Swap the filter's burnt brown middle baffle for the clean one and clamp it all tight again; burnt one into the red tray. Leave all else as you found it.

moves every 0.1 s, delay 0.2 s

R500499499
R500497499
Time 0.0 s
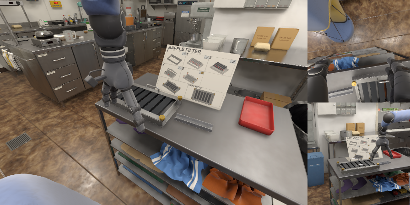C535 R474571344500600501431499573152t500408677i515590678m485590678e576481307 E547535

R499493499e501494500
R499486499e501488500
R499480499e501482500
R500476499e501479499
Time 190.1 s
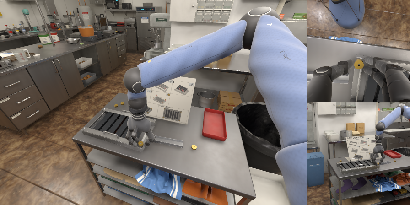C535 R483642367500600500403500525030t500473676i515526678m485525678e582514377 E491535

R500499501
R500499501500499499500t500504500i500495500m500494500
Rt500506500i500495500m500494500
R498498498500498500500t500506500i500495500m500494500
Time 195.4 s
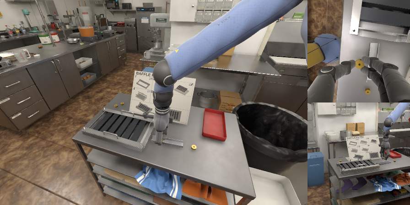C535 R513634366499600500533500594013t500481677i515517678m485515678e603481355 E491535

R554499499500525499500e556510476
R554499498500525499500e555512473
R554499498500525499500e554513470
R553499498500524499500e551515468
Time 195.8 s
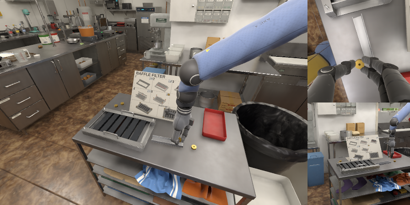C535 R534634366499600500561501580013t500481677i515517678m485515678e621484347 E491535

R549504499500522499500e546518471
R542511499500520499500e541526478
R532521499500515499500e536540489
R521528498499510498500e530552501
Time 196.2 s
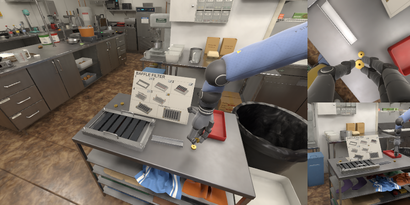C535 R558636366499600500586501551013t500481677i515517678m485516678e647493332 E491535

R511529499500505498500e522549506
R504525500501502499500e512539507
R500518499e509529505
R499511498e506523503
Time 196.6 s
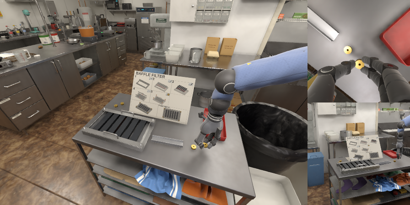C535 R566647366499600499592501539013t500481677i515517678m485516678e655511333 E491535

R499506498e507518500
R499504499e506515499
Re504509499
Rt500512495m500490496
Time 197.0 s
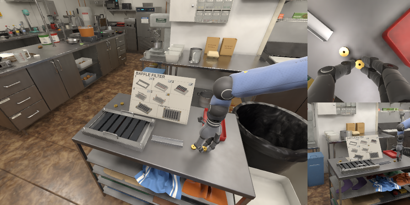C535 R567652366500600500592500539013t500481677i515517678m485516678e658518334 E491535

hold
hold
Rt500509497i500493498m500492497
R499500499t500503499i500498499m500497499e503507499
Rt500499500i500501500m500501500e504511499
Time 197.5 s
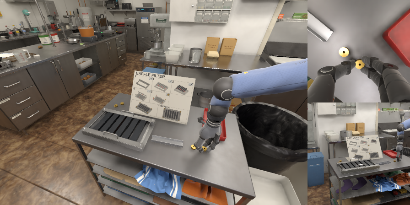C535 R567652366500600500592500539013t500481676i515517678m485516678e658519334 E491535

Rt500498500i500502500m500502500
Rt500497500i500503500m500503500
Rt500495500i500505500m500505500
Rt500491500i500509500m500511500
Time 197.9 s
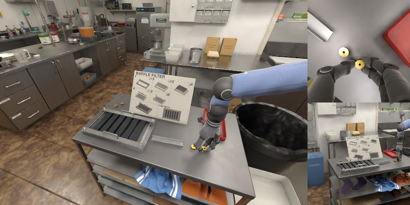C535 R567652366500600500592500539016t500479676i515519678m485517678e658521334 E491535

Rt500490500i500510500m500511500
Ri500509501m500511501
Rt500495501i500507501
Rt500499501i500503501m500503501
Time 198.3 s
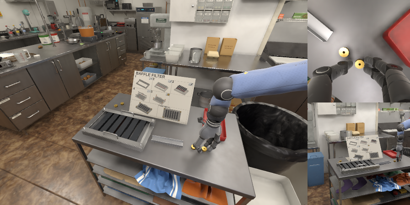C535 R567652366500600500592500539032t500471676i515526677m485526677e659521334 E491535

Rt500504499i500499500m500498500e504509498
Rt500509498i500494499m500494499e507513497
Rt500512496i500491498m500491498e507514497
R499498499t500510497i500491498m500491498e506513497
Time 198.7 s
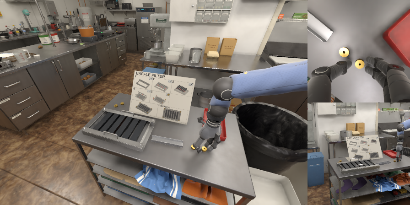C535 R567652366500600500592500539035t500471676i515528678m485528678e659521334 E491535

R498492499t500495502i500502501m500503501e508512495
R498484499t500492503i500505502e508505493
R499478499t500492503i500506502m500506502
R499475499t500497501
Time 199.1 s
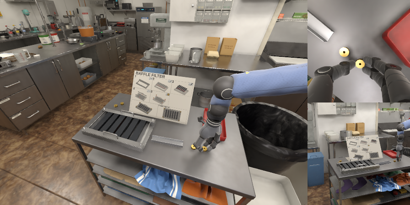C535 R566649366500600500592500539027t500475676i515524677m485524677e661526332 E491535

R497473500499502500500i500501500
R494474501499503500500e498487497
R490474505500505499500e493479501
R484475508500508499500e487478507
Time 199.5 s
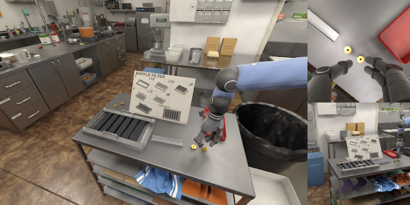C535 R566639366499600500593501537032t500472677i515526678m485527678e662522330 E491535

R475480513499514499500e481482516
R467485518500520500500e471485524
R459492522500524500500e464488531
R454496525500527500500e460491534
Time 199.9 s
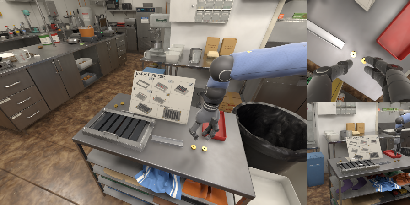C535 R558632371500600500597500523032t500472677i515526678m485527678e656514334 E491535

R453499526500528500500e458495534
R452499526500528500500e457497533
R452498526501528500500e459498530
R452498525501528500500
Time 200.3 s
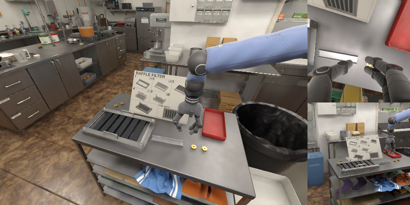C535 R540630381500600499599500484032t500472677i515526678m485527678e639509348 E491535

R452499526501528500500
R453499526501527500500
R453499526501528500500e458505523
R453498526501528500500e457505521
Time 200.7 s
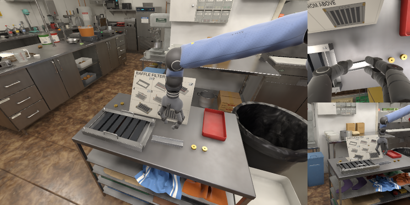C535 R518631394500600499581499442032t500472677i515526678m485527678e614508364 E491535

R453499525501528500500e457508520
R452499526501528500500e458508518
R452498526501528500500
R453498526501527500500
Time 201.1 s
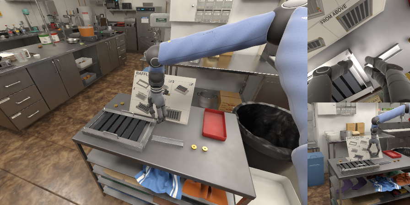C535 R501631404500600499555499417032t500472677i515526678m485527678e600510370 E491535

R452499526501527500500e452502511
R453499526502528500500e448497508
R452497526502528500500e449501507
R453498525502527500500e452511508
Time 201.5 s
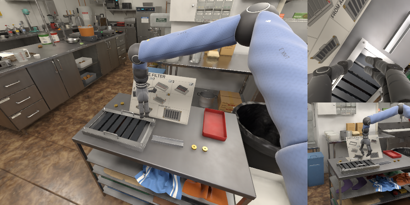C535 R478631417500600499513499401032t500472677i515526678m485527678e574511377 E491535

R457499524501525500500e455514507
R463499520501522500500e459508503
R473500514501516501500e469504501
R482500509502510501500e479505501
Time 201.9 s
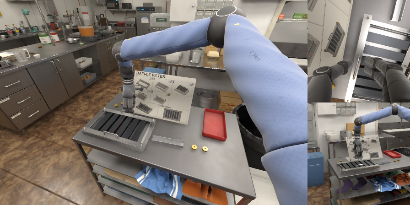C535 R463631426500600499480499402032t500472677i515526678m485527678e559514379 E491535

R492502504502505500500
R497503501
hold
hold
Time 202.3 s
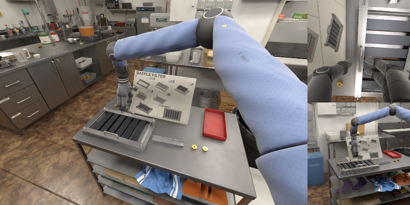C535 R457632430500600500467500406032t500472677i515526678m485527678e549515380 E491535

hold
hold
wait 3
R499505497t500505500i500496500m500495500
R498510495499499500500
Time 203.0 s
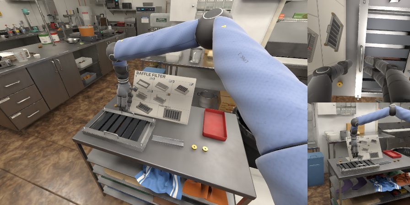C535 R456632430500600501467501406032t500472677i515526678m485527678e550515380 E491535

R498515496i500496500
R498515498t500503499m500498499
R499513499t500501500m500499500
R499509499
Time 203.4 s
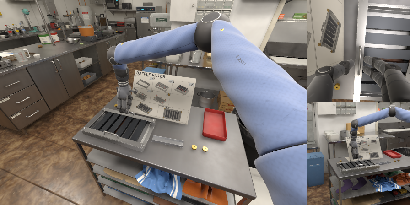C535 R456638429500600499468499405023t500477677i515522678m485522678e549519381 E491535

R500505498
R500502498
R499500499
hold
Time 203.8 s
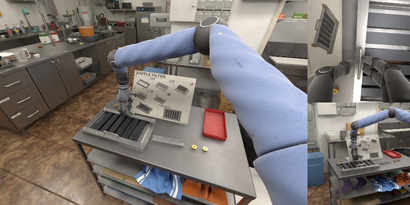C535 R456641428500600500468500405022t500477677i515522678m485521678e549521381 E491535

hold
hold
Rt500505500i500496500m500495500
hold
Rt500505500i500496500m500495500
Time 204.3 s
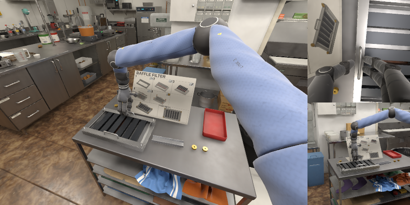C535 R456641429500600500468500405020t500478677i515521678m485521678e549521381 E491535

Rt500505500i500496500m500495500
Rt500505500i500496500m500495500
Rt500505500i500496500m500495500
Rt500505500i500496500m500495500
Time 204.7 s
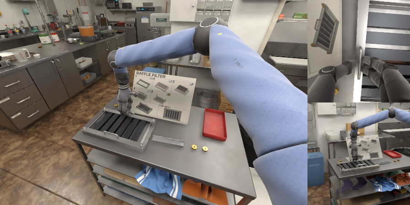C535 R456641429500600500468500405009t500484677i515517678m485515678e549521381 E491535

Rt500505500i500496500m500495500
Rt500504500i500496500m500495500
Ri500496500m500500499
Rt500500499i500495500
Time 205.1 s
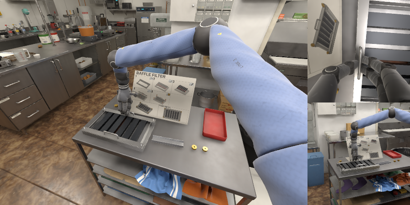C535 R456641429500600500468500405000t500490677i515512678m485510679e549521381 E491535

Rt500505498i500497499m500494498
Rt500514493i500491495m500487495
Rt500522489i500486492m500481492
Rt500522488i500484492m500481491
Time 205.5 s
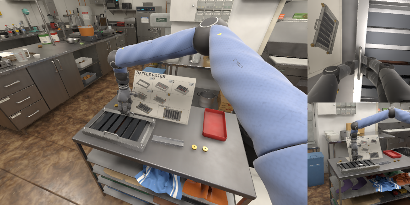C535 R456641429500600500468500405000t500492676i515510678m485508678e549521381 E491535

Rt500518490
Rt500518490
hold
hold
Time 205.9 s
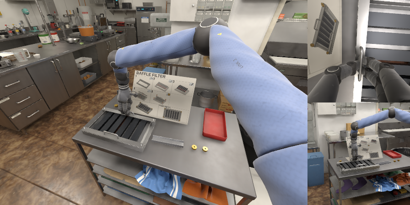C535 R456641428500600500468500405000t500497674i515507676m485506677e549521381 E491535

hold
hold
hold
R500496498
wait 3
R499491499
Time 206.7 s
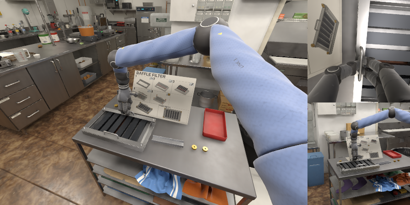C535 R456641428500600500468500405000t500497674i515507676m485506677e549521381 E491535

R499484499
R500478498
R504476497
R513477493500501500500
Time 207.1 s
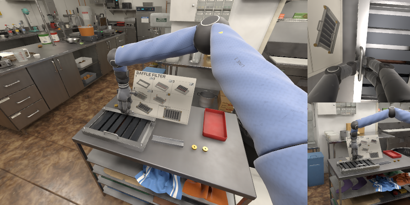C535 R456638428500600500468500405000t500497674i515507676m485506677e549519381 E491535

R524482489e526489497
R536491484500502500500e537492497
R544495481500503500500e544496497
R548498479499503500500e549499496
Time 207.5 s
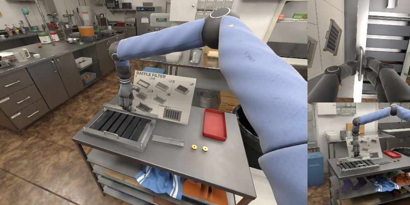C535 R463630425500600500467500406000t500497674i515507676m485506677e561513379 E491535

R547498479499503500500e549499494
R547498479
R547497479499502499500
R547497479499503499500
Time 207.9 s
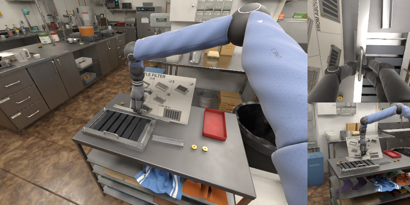C535 R483630417499600501463500407000t500497674i515507676m485506677e582512376 E491535

R547498479499503499500
R547498479499503500500e546501485
R547498479499503500500e546501483
R546497479e544503482
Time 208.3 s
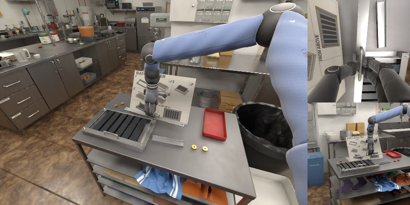C535 R503630409500600501460500409000t500497674i515507676m485506677e602512370 E491535

R546498480499502499500e543504481
R547498480499503499500e545504478
R547498479499503500500e547505475
R546498480500503500500e544505474
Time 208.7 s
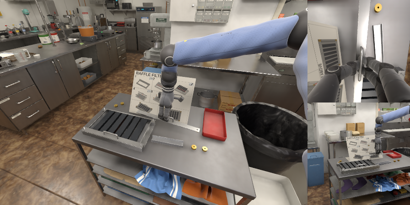C535 R523630401500600500456500410000t500497674i515507676m485506677e621513362 E491535

R545500480500503499500
R538506482499502499500
R530513486
R521520491499501499500
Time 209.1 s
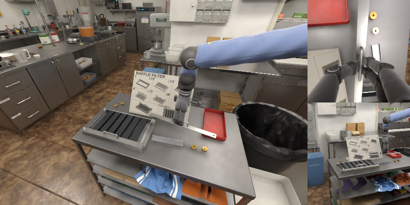C535 R542631393500600501453500412000t500497674i515507676m485506677e639516351 E491535

R514523493500501499500
R507525495e506515500
R503524496e503513502
R501521498e502513503
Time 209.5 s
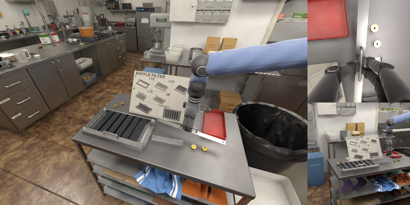C535 R550641390500600500452500413000t500497674i515507676m485506677e644522349 E491535

R500517499e501512503
R499510499e501508502
R499504499e501506501
R499500499e503503499
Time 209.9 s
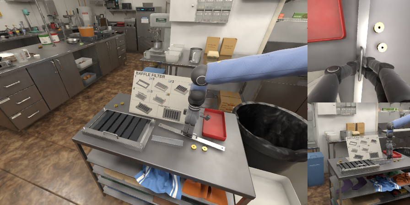C535 R551650390500600500451500413000t500497674i515507676m485506677e643526351 E491535

Re502502499
hold
hold
hold
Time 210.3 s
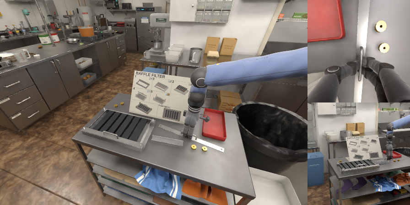C535 R551651390500600500452500413000t500497674i515507676m485506677e643527351 E491535

hold
R499498499
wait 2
R499499499t500511494i500491496m500488495
Rt500500499i500499500m500497499
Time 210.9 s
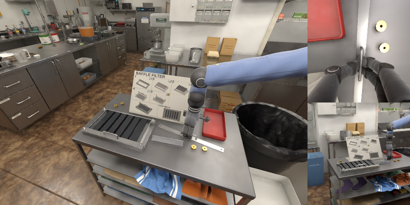C535 R551651390500600500452500413000t500497674i515507676m485505677e643527351 E491535

Rt500491502i500508502m500506501
Rt500483502i500516502m500515501
Rt500483501m500516501
Rt500488501i500512501m500514501
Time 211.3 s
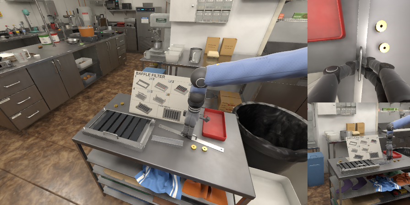C535 R551651390500600500452500413000t500489676i515512677m485509677e643527351 E491535

hold
Ri500502500
Ri500499500m500501500
Rm500499500
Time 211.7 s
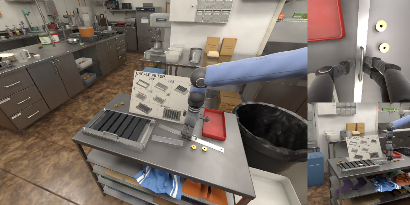C535 R551651390500600500452500413023t500477677i515523678m485523678e643527351 E491535

hold
Ri500499500
R499498499
hold
R499497499
R499491499
R499483499
R499477499e504490494
R499475498e503489494
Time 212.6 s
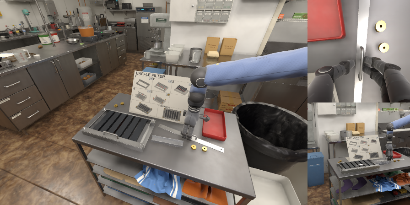C535 R551649390500600500452500413022t500477677i515522678m485522678e644525350 E491535

R497473499e502489495
R494473499e499488497
R487475498e494487501
R478477498500499500500e485487507
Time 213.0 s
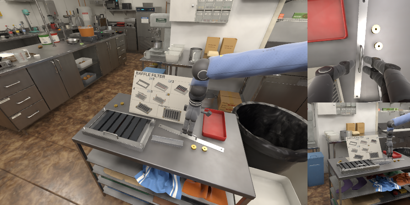C535 R550639390500600500452500413022t500477677i515522678m485522678e644520348 E491535

R465482497e475488515
R454489496499498500500e467491522
R447495495499497500500e459494527
R444498496500497500500e456495527
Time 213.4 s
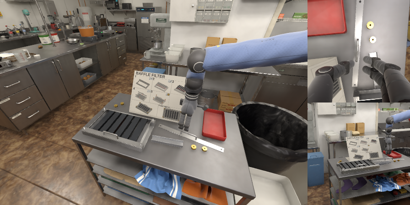C535 R540631389500600500452500412022t500477677i515522678m485522678e634514354 E491535

R444499495500498500500e455495525
R445499495500498500500
R445498495500498500500
R445499496500497501500e453501520
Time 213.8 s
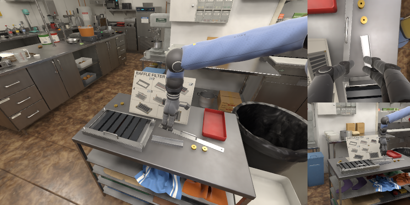C535 R517630388501600500456500410022t500477677i515522678m485522678e613511365 E491535

R444499495500497501500e451500518
R444499495501498501500e451500516
R444499495501497501500e450501514
R444498496e450502512
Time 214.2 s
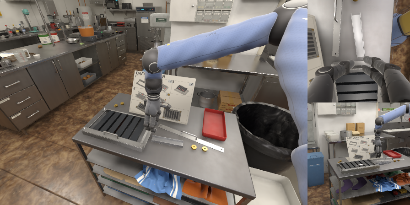C535 R494631386501600499459500409022t500477677i515522678m485522678e592510373 E491535

R444499496500497500500e449502510
R444499495e449503508
R444499495501498501500e449504506
R445499495501497501500e451504504
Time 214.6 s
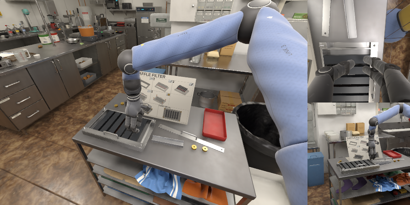C535 R471630385501600499463500407022t500477677i515522678m485522678e569509377 E491535

R448498496e453504502
R453499496500498501500e458505501
R464500497501498501500
R477502498
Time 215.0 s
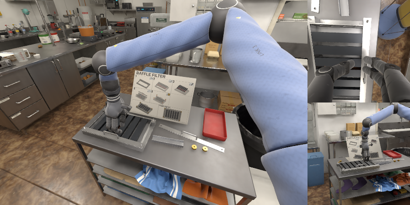C535 R449630383500600500465500406022t500477677i515522678m485522678e549510378 E491535

R489503498
R496503498500500500500
R499502499
hold
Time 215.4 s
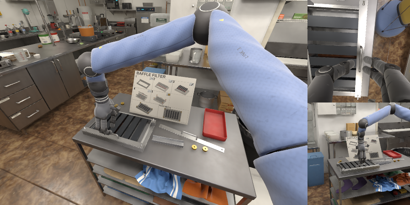C535 R441631383500600500467500406022t500477677i515522678m485522678e544511378 E491535

hold
hold
hold
hold
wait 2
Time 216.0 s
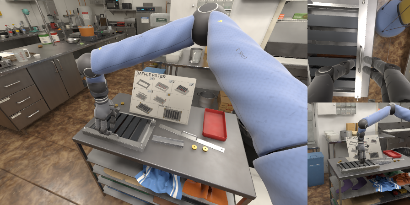C535 R440632383500600500467500406022t500477677i515522678m485522678e543512378 E491535

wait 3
R499505498500499500500
R499511497
R499515497
R498515499
R499513499
R499509499
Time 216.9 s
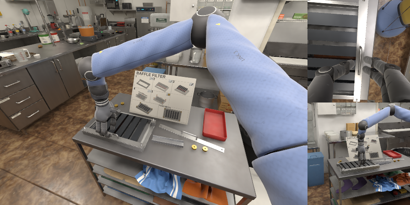C535 R440637382500600500468500405022t500477677i515522678m485522678e542516380 E491535

R500504499
R500502498
hold
R499500499
